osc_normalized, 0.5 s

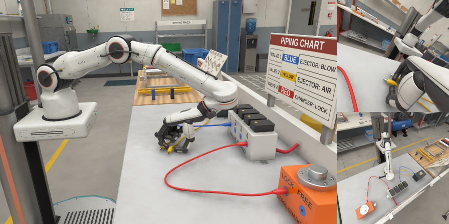R 529 -264 2, -25 -4 -97, -88 42 21, 7, tips 24 46 154, 25 87 157, 9 61 106, -14 57 94, -30 55 85. Base. Camera 456 -1100 460, 8 94 -34, 100 -9 -3

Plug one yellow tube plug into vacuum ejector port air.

[-0.019, 0.009, -0.004, 0.000, 0.000, 0.000, 0.99, 0.000, 0.037, 0.004, 0.007, -0.041, 0.001, 0.000, 0.000, 0.000, 0.000, 0.000, 0.000, 0.000, 0.000, 0.000, 0.000, 0.000, 0.000]
